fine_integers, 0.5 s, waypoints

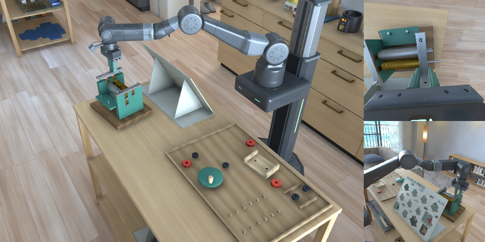R 726 -382 189, 0 0 -100, 16 -99 0, 19. Base. Camera 1235 1060 1073, -41 -66 -63, -85 53 0
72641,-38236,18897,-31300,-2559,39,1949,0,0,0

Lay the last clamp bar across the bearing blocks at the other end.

72520,-38247,17633,-31265,-2354,-12,846,-4,20,0
